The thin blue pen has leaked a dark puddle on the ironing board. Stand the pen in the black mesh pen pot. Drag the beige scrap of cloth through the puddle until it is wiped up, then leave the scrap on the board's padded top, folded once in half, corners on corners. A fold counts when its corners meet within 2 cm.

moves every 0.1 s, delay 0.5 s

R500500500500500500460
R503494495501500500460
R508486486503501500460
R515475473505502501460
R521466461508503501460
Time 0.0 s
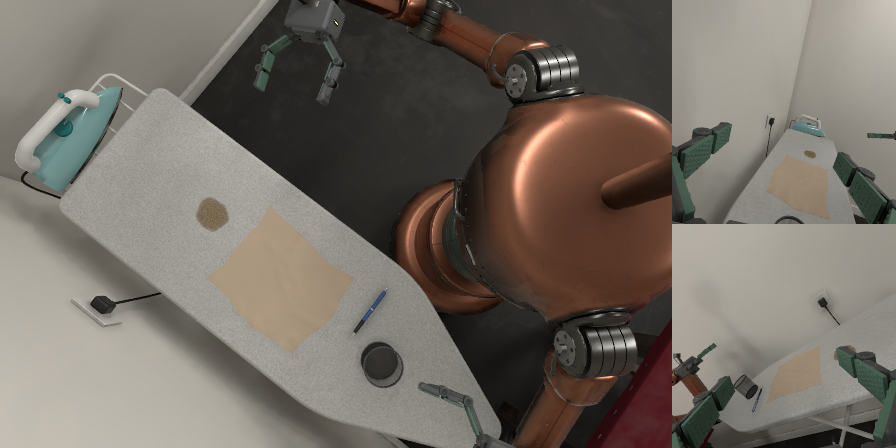C583 R482722338469513406415541534138e563775409 L532700191408507538539507592138e611780155

R527462450511503502460
R533462441514504502460e470447520
R537467435516504502460
R541474430518504502460
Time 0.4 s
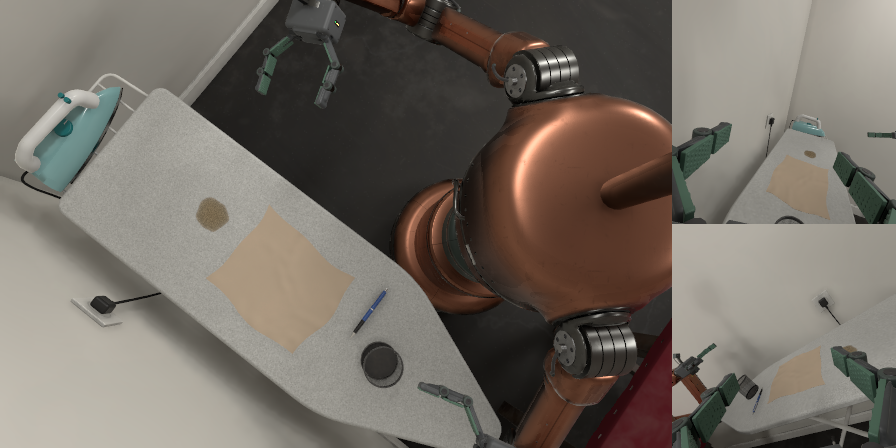C583 R483720336469514406416541534124e563774409 L532701191408508538539507592138e611780155

R541484430518504501460
R540492433518504501500e452412499
R538501437518504500500e445418482
R536508439518504499500e438426465
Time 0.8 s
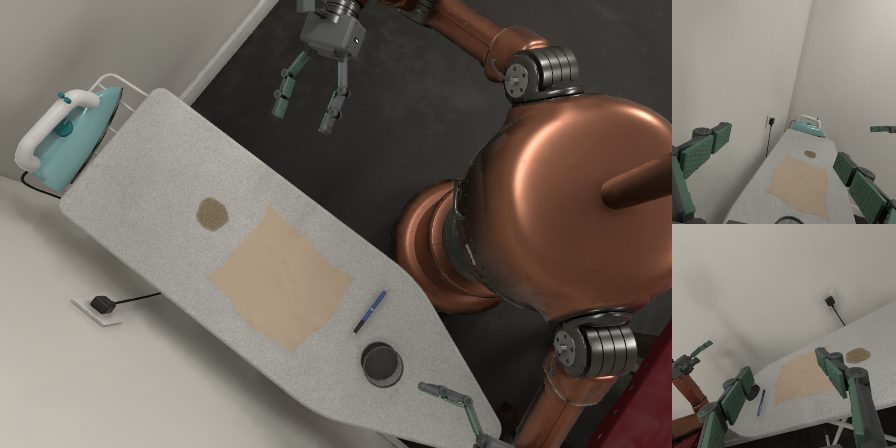C583 R491709321465525410416535542088e557764414 L532700191408507538539507592138e611780155

R535515439519503499500e432432447
R536523437519503498500
R537531436520502498500
R536540436519502497500
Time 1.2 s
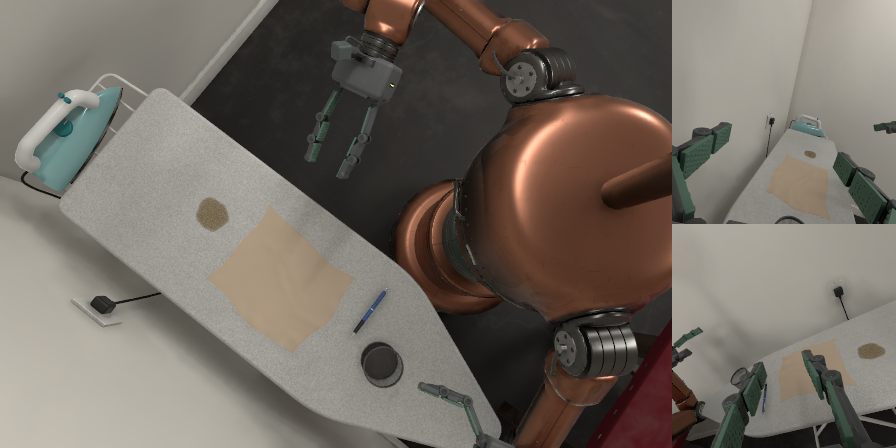C583 R504704300461541418418525551051e544740418 L532701191408507538539507592138e611780155

R534547439519501497500
R530555443517501496500
R528561448516501496500
R524567453514501496500
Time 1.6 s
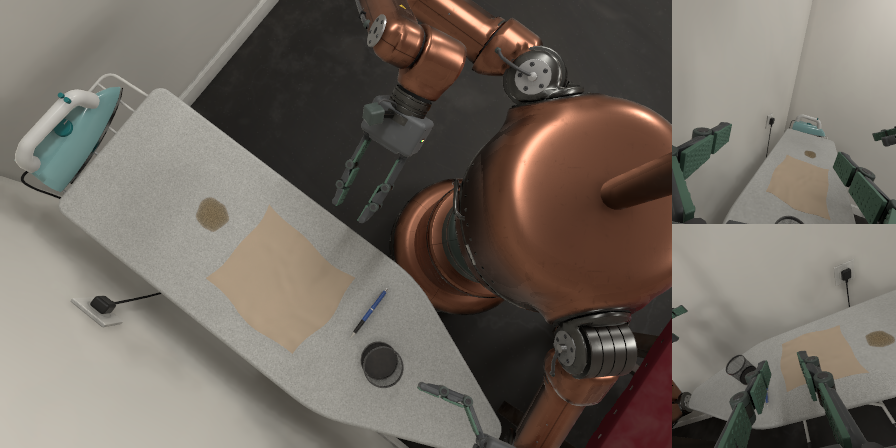C583 R515709282458556428420515558043e525718404 L532701191408508538539507592138e611780155

R521570457511500497500
R516569464508500498500
R512565471505500498500
R508555479
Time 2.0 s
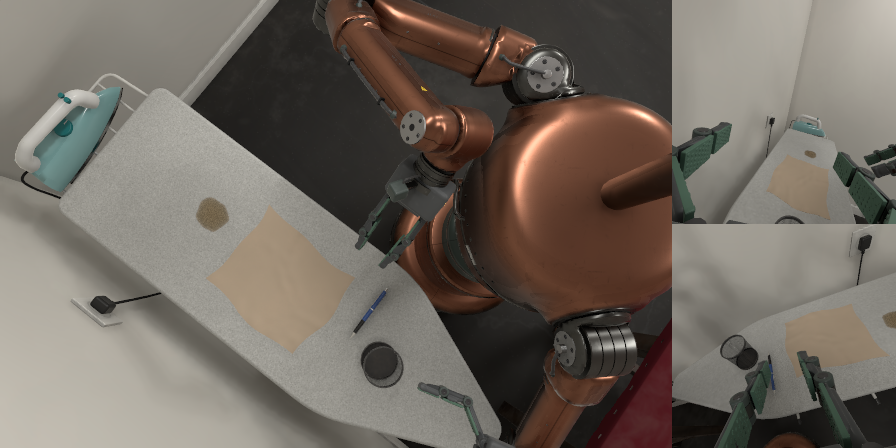C583 R525723264459570441421506562043e508705375 L532701191408508538539507592138e611780155

R506544485
R504528490
hold
hold
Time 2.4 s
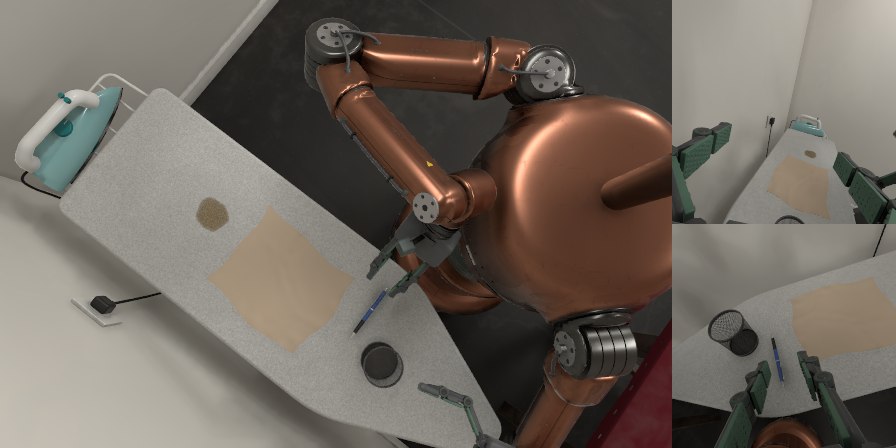C583 R531744251461578451422500563043e503708351 L532701191408508538539507592138e611780155

hold
hold
R498512498500499500500
R495523495
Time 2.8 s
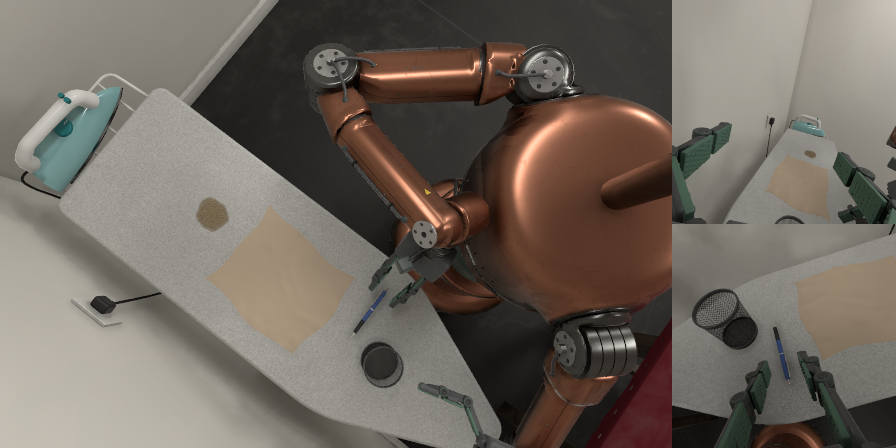C583 R533757246461579452422500563043e503716344 L532701191408508538539507592138e611780155

R494531493
R494531493500499500500
R495527494
R496523495
